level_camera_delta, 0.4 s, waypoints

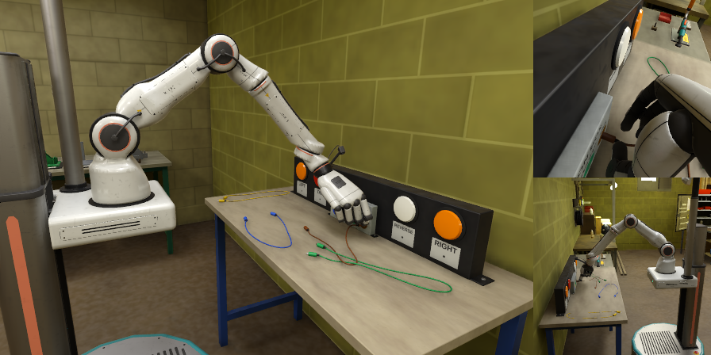R 302 410 1034, 32 93 21, 44 5 -89, 9, tips 25 45 154, 25 89 157, 9 63 97, -14 59 86, -31 56 77. Base. Camera 452, 0 24 97, 100 -1 0

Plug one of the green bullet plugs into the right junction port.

R473479487500500500501t500499500i500500500m499499508r500499508l501499507 B500500500
